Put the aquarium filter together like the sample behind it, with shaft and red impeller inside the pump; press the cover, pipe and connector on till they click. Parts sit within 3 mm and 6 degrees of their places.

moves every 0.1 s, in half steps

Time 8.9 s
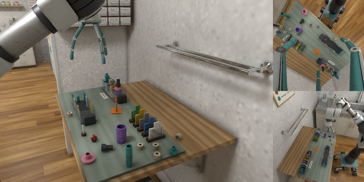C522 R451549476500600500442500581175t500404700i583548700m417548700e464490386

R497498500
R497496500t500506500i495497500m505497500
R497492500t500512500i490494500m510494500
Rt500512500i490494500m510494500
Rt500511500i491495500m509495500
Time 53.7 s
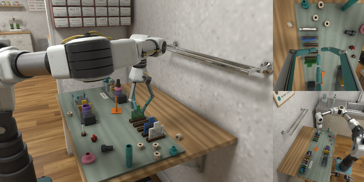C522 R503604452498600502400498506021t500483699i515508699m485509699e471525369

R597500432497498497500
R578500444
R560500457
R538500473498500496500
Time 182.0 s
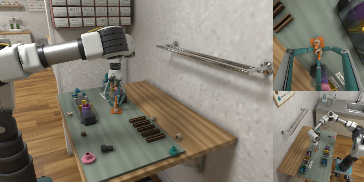C522 R471623511500600500422500562036t500476699i521512700m479513700e477525426

R497490500
R497472500
R500450500
R504420498
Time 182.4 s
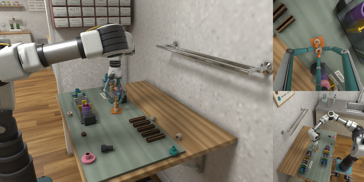C522 R471618511500600500422500562036t500476699i521512700m479513700e477523425

R511400494499500501500t500498500i502501500m498501500
R535402486497498503500
R561420474495496506500
R592458462495496509500
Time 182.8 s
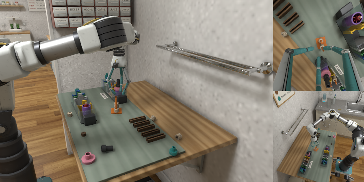C522 R476605509499600499421499561040t500474699i523513700m477514700e476517421

R610494454495494512500e510524477
R623524447494494513500e510536483
R628538446494494513500
R630544446493494510500
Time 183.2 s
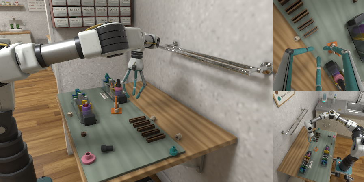C522 R497607500490599495419495559040t500474699i523513700m477514700e478522418

R629546444493494510500
R623546447493494510500
R615544451493494510500
R589544462496496507500
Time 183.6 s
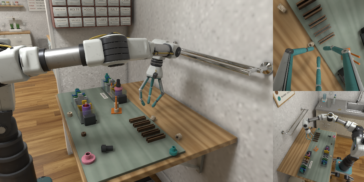C522 R517615491483598491418491556040t500474699i523513700m477514700e478530422

R562546473
R533540484499498501500
R515530492
R504516498
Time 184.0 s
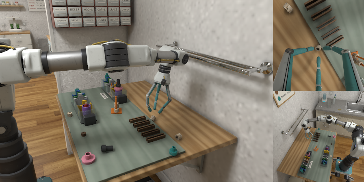C522 R523621488481598491417490555040t500474699i523513700m477514700e478537427

hold
hold
hold
hold
R496500499501500499500
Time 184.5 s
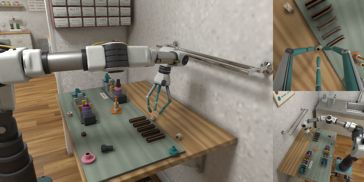C522 R524622488482598491417490555040t500474699i523513700m477514700e478538427

R494504497503500497500
R493516496504500496500
R488528495504500493500
R488538495
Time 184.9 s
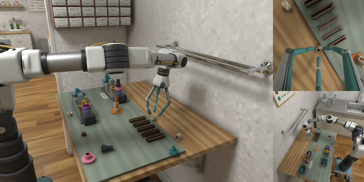C522 R523625488485599492417491555040t500474699i523513700m477514700e479538424

R488538495t500502500i497498500m502498500
R491530498t500504500i495497500m504497500
R493518499m504497500
Rt500504500i495497500m505498500
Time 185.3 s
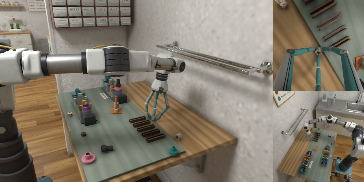C522 R522630487485599493417492555031t500478699i518511700m481511700e479540422

R497502500t500504500i495497500m505498500
Rt500504500i495497500m505498500
Rt500504501i495497500m504497500
Rt500500501i499500500m500499500
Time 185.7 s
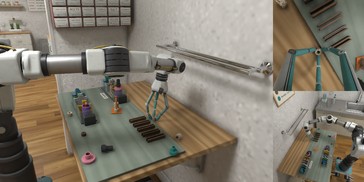C522 R522630487485599493417492555023t500481700i515508700m485509700e479540422

Rt500504498i493496497m507496497
Rt500509496i486492494m513493495
Rt500514495i482489492m518490493
R497494500t500513496
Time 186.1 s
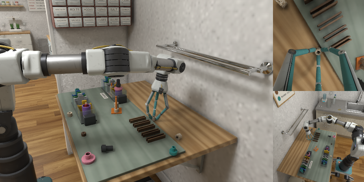C522 R522631487485599493417492555020t500483699i513508699m486508699e479540422

R497492500
R497480500m517492494
R497464500
R490450502503500497500
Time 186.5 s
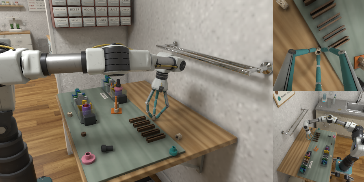C522 R522628487485599493417492555020t500483699i513508699m486508699e479539422

R479444505505500491500
R459452509508500483500
R441468514511500473500
R426480519514500467500
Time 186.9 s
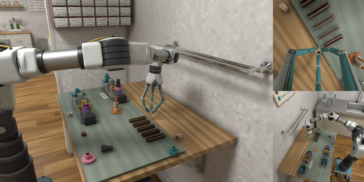C522 R517621489496600497416498555020t500483699i514507699m486508699e480532414

R416488521518500462500
R412490523519500461500e491450438
R413494521521500462500
R423506519518500465500
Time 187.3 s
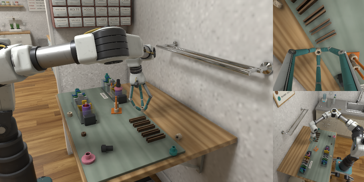C522 R505620493518598508418511555020t500483699i514507699m486508699e478523404

R436524517514500472500
R454540512509500481500
R471546508507500490500
R485542505m517493494
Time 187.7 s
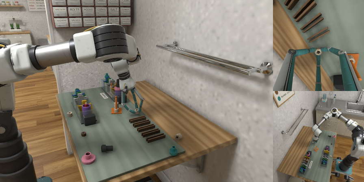C522 R499626495529595513419517556020t500483699i514507699m486508699e478522403

R493528502
R496516502
hold
hold
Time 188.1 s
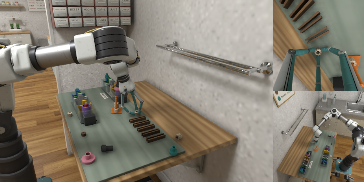C522 R499628495529595514419517557019t500482699i513507698m486507699e478523404

Ri484491494m518494494
hold
hold
R496502499t500506498i492495498m509497497
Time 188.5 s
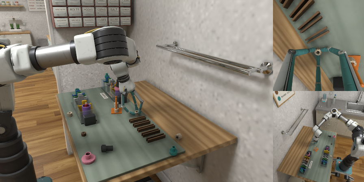C522 R499628495529595514419517557020t500482699i513507698m486507699e479523404

R496498499t500499500i500500501m500500501
R496494499i501501500m499501500
R497492500t500499500i501501500m499501500
Rt500499500i502501499m499501499
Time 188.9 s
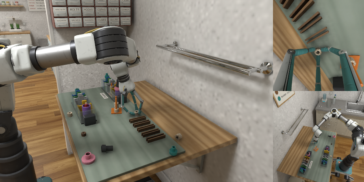C522 R499628495529595514419516556024t500480699i515508699m483508699e478523403

Rt500498500i502501500m498501500
Rt500497500i503502500m497502500
Ri504502500m496503500
Ri504503500m497503500
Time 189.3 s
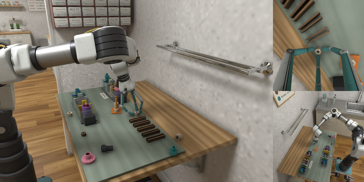C522 R499627495529595514419516556032t500476699i518510699m480510699e478523403

hold
R497496500i502502500
R497492500
R497482500i501500500m500501500
